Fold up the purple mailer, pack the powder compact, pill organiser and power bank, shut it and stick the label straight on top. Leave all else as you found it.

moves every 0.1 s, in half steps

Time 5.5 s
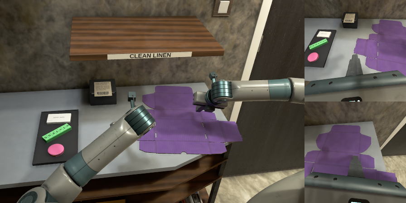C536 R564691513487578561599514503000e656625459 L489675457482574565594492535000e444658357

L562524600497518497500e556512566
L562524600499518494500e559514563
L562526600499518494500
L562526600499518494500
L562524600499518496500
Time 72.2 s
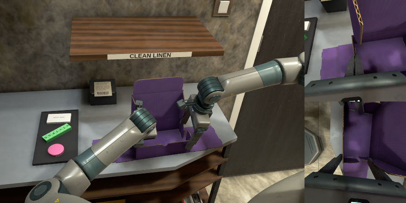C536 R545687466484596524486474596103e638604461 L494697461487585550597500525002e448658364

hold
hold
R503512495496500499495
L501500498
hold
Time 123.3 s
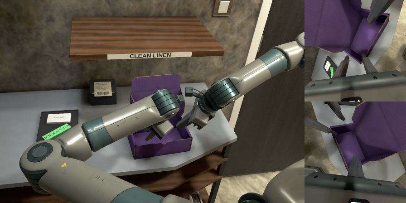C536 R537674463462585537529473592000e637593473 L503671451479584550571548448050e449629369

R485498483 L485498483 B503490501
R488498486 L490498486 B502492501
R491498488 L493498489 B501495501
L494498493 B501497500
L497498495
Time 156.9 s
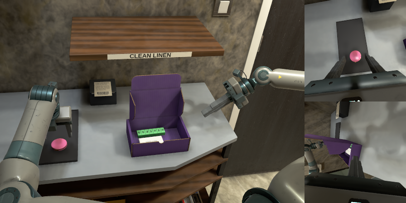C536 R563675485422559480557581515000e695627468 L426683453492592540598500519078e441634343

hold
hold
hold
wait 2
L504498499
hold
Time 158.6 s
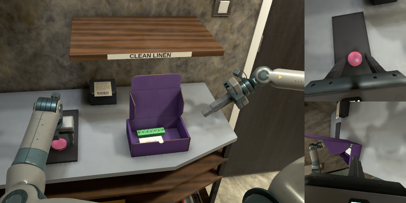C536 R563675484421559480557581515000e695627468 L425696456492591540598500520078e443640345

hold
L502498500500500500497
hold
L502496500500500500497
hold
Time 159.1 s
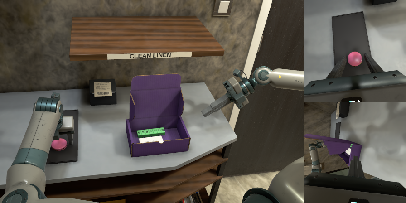C536 R563675485421559480557581515000e695627468 L425696457492591540598500520072e443640345

L501498498500500500497
L501498498
L501498498502500500497
hold
L501498498500500500497
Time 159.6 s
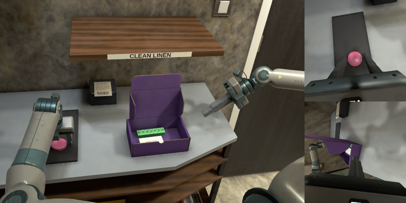C536 R563675485421559480557581515000e695627468 L425696456492591540598500520063e443640345

hold
L502498500500500500497
hold
L502498500500500500497
hold
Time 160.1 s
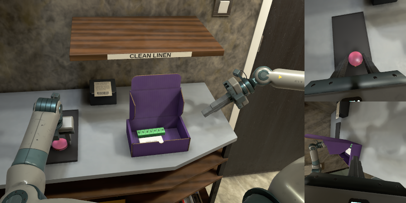C536 R563675485421559480557581515000e695627468 L425696457492591540598500520057e443640345

L501498498500500500497
hold
L500492498500500500497
L500472498500500500497
L502446500500500500497
L502420500
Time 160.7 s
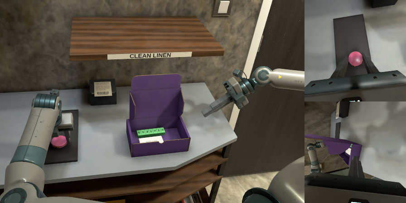C536 R563675485422559480557581515000e695627468 L425691457492591540598500520056e442638345

L501410498
L501432498
L501464498
hold
hold
hold
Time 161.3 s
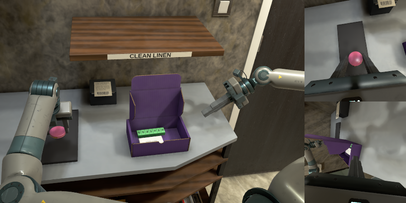C536 R563675485421559480557581515000e695627468 L425681457492591540598500520056e442634346

L548492492500516500500e498496492
L594486487500532500500e496498484
L628482482500542500500e496498483
L635482480500544500500
L637484480500544500500
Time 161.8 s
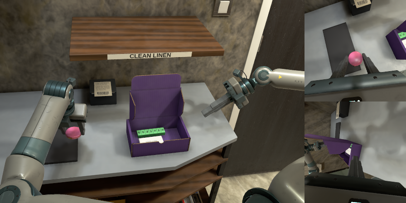C536 R563675484421559480557581515000e695627468 L444678454500591541600501498056e441633343

L637484480500544498500
L637482480500546498500
L638482482500546498500
L635484487500546500500
L632488492500546498500
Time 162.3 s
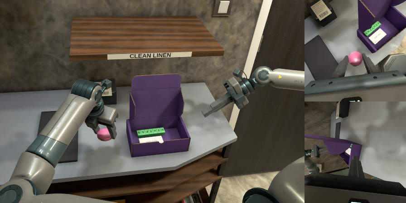C536 R563675485421559480557581515000e695627468 L474675450514591538594501465056e442634345

L626492499500548498500e518506553
L621496505500548498500e518502555
L617498508500548500500e525506566
L618498510500546500500e528508569
L613498515500540498500
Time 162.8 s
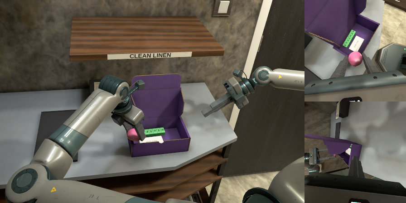C536 R563675485421559480557581515000e695627468 L500675452526592530575501434056e446635358

L607498525500532498500
L604500546500520500500
L607504564500510500500
L608506578
L602506579
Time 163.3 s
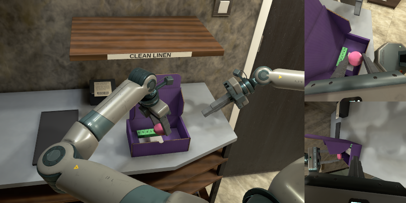C536 R563675485421559480557581515000e695627468 L524675463531592525564500423056e457637378

L579512561
L550524537
L520556515
L505586503
L500598498e504554483
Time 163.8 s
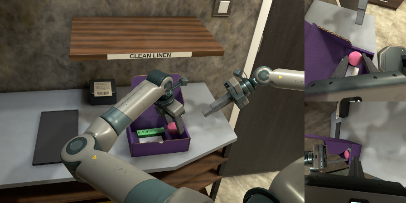C536 R563675485421558480556581515000e695627468 L536685472531592525564500423056e466642387

L499588496502500500500e504544484
L500556498
L501530496502500500506
L500508498
L499502496500500500500
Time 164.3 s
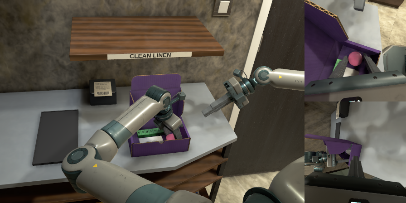C536 R563675485421558480556581515000e695627468 L536697472531591526564500423062e466648385

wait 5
L499498496
hold
L497498497
hold
hold
hold
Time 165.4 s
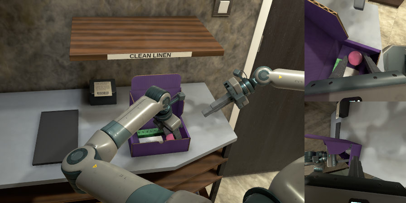C536 R563675485421558480557581515000e695627468 L535697471531591526564500423062e466648385

R477508524492490500500 L500462498
R455516551484480500500 L500428498
R438522565478474501500 L498400499502496500500
R436522564478474501500 L495400497500492498500
R433520554480476503500 L492414492501482498500
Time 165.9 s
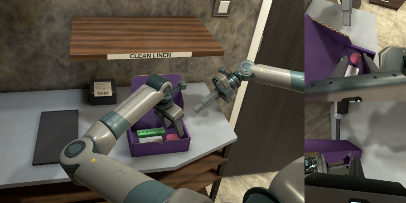C536 R554679495425555463554583513000e676634474 L535683472531591527566500425062e465641386

R428518543482478502500 L489438488501472496500
R416518519488484501500 L484462485501462496500
R403518491494492500500 L482476486500456494500
R398518470e400508496 L482482486502454493500
R398516462e414506493 L484484485502454493500
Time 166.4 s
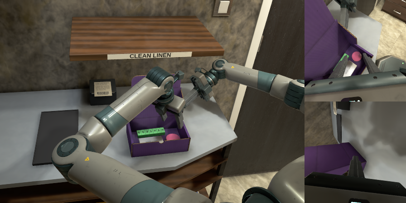C536 R535683498430550449552585511000e646639475 L531674469525590536584498446062e462638383

R424512459 L484484487502456493500
R456506457 L484484487502456493500
R488502468 L483484488500456494500
R501498481 L484482487501456496500
L484482487503454495500
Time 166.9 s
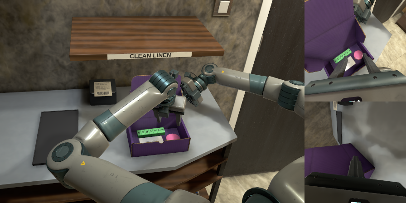C536 R525685491430550450552585511000e642640475 L528671467516588544597494477062e460638381

L483484488503454495500e498494499
L482484486502456493500
L483482488500456494500
L484484487502456493500
L487482489502456493500
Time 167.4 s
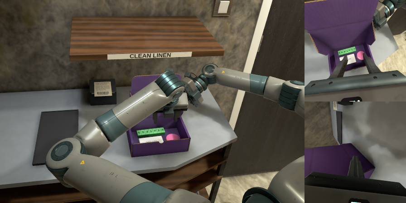C536 R525685491430550450552585511000e642640475 L524667464503587549599489512062e460637381

L487482489504458491500
L489478490504458491500
L492478492505458488500
L495474495507458488500
L498470499509460485500
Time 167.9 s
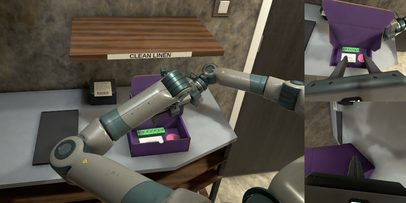C536 R525685491430550450552585511000e642640475 L521663463494585552588481543062e461638383

L502466500512462483497e504492509
L505462503515464480500e501488506
L508460506517464477500e501490506
L510458508519466477500e508502508
L511456510519468477500e506500507
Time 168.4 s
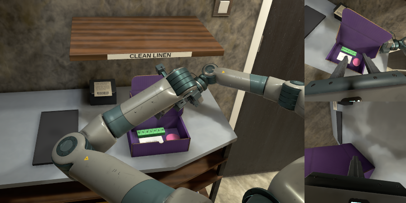C536 R525685491430550450552585511000e642640475 L522655464491580559568462562059e462636385

L513458509519468477500e506494509
L513458509519468477500e504484509
L512458507519466477497e505484511
L512456507519466477500e500470510
L511458510519468477500e502472510
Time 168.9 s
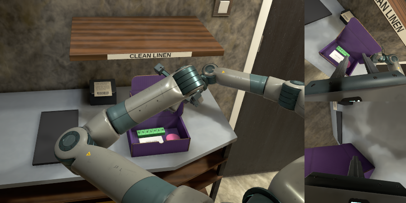C536 R525685491430550450552585511000e642640475 L524646466489573567542442570056e464633387

L510458514519468477500e510484516
L507462519520470474500e514504515
L504464524520470474500
L498468533522472474500
L494472541522472474500
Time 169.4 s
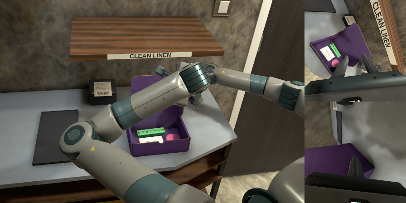C536 R525685491430550450552585511000e642640475 L526638471485565575513426566056e466632391

L491474546524474471500
L491476546524474471500
L492480535517480479500
L496490517510490489500
hold
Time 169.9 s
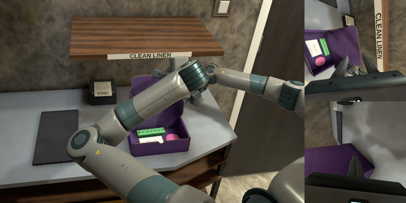C536 R525685491430550450552585511000e642640475 L524634480483557580489418556056e470637393

hold
L497506519
L492516543e504508501
L490536552e506518499
L492548543e505528495
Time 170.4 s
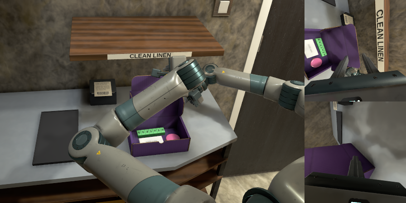C536 R525685491430550450552585511000e642640475 L523637486483556581489417555056e470639393

L494558533e504538491
L494556526
L496540516
L497536505498500500460
L499534502494500500460
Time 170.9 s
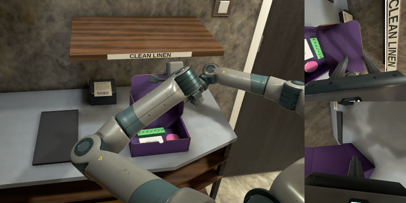C536 R526684491429550450552585511000e642640475 L522643492483553583489415552059e471644392

L498536500492500500460
L498554500487500499464
R498500499
L503492495
L503494495509500502500
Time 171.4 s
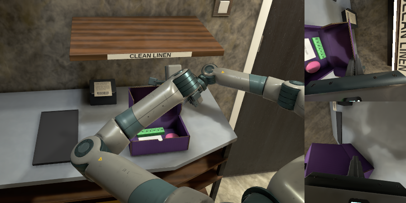C536 R525685492429550450552585511000e642640475 L521648492483557581489418556002e471645392

L501496504522500505500
L497502511533500506500
L495502514541500508500e493556465
L497504513544500510500e498570459
L499504511544500510500e512586458
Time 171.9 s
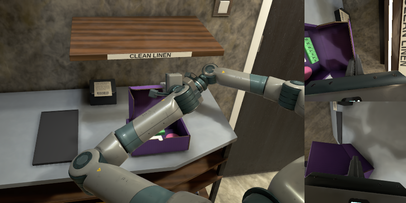C536 R525685491429550450552585511000e642640475 L521649494481537591492407537002e470655386

L499504511541500508500e526602456
L499504513541500508500e536608456
L498504509533500506500e534588463
L499500504520498505500e523554478
L501490481500498500515
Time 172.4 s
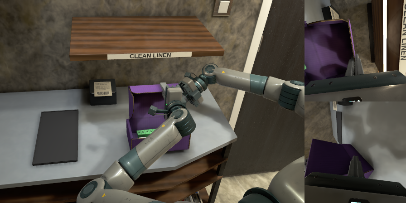C536 R525685491429550450552584511000e642640475 L521650497480512597498401512002e476674378

L511478444481498497500e488476509
L517470419467500494504e481450523
L517464419461500491500e485436537
L514462434457500492500e492428549
L511460446457500492500e502422557
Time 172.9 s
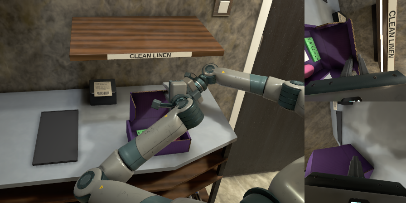C536 R525685491430550450552585511000e642640475 L523644484481533592493406532020e474664383

L511460452457500492500e506422558
L512458456456500490500
L507454469454500491494
L502444493457500492500e515394558
L496460526461500493500e496378540
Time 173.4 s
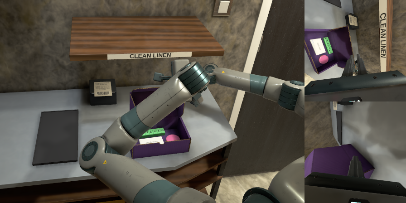C536 R525685491430550450552585511000e642640475 L525635476484562577487422561014e477646396

L488498559467500494500e491404523
L486532553474500494500e499452513
L493542514478500495500e499486502
L504538474483500496504e488488493
L511534452483500496500e478480485
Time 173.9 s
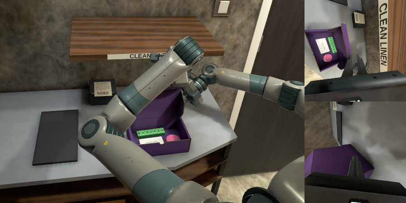C536 R525685491430550450552585511000e642640475 L524638483487578562484437576014e475632399

L510536450478500495520e481472488
L508540459472500495500e483468492
L507548463472500495533e483470490
L508560459476500494500e480476485
L509570452483500496524e478504479
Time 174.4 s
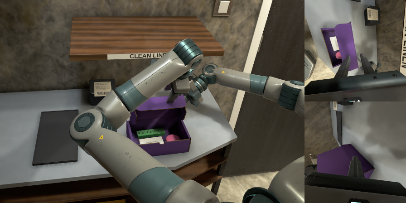C536 R525685491429550450552585511000e642640475 L526648474490588547482453586047e471625396

L508578451487500497500e485530481
L506582457e489548480
L504586466
L502580477
L502572485
